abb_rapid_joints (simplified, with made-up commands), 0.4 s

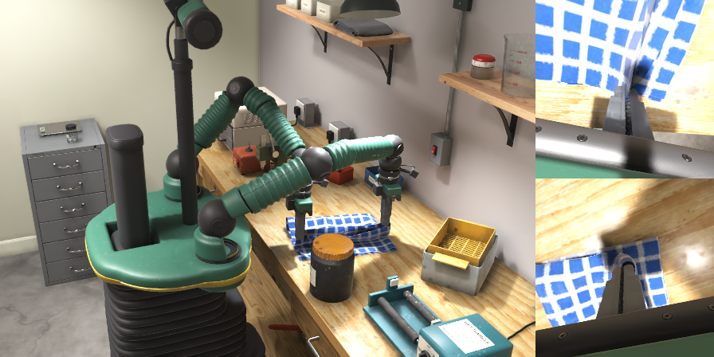R joints 11 60 41 49 -35 80 29, 646 -140 983, 1 0 -100, -16 -99 0, 2. L joints -3 35 52 108 -34 54 61, 366 -85 956, -1 0 -100, -16 -99 0, 3. Torso joints 635. Base. Camera -355 -1656 1964, 33 84 -42, 93 -36 0
T_ROB_R: MoveAbsJ [10.6,59.7,41.3,49.2,-35.4,80.0,29.3], v10, fine, tool0;
T_ROB_R: g_MoveTo 1.9;
T_ROB_L: MoveAbsJ [-2.7,35.0,51.7,107.6,-33.6,54.3,60.9], v10, fine, tool0;
T_ROB_L: g_MoveTo 3.2;
Set_torso [635.2];
Set_base [0.0,0.0,0.0];

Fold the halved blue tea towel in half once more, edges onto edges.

T_ROB_R: MoveAbsJ [11.4,60.8,40.7,49.7,-35.5,79.2,28.5], v50, fine, tool0;
T_ROB_R: g_MoveTo 0.9;
T_ROB_L: MoveAbsJ [-5.2,36.7,49.9,107.3,-35.2,52.6,62.8], v50, fine, tool0;
T_ROB_L: g_MoveTo 2.7;
Set_base [0.1,0.0,0.0];
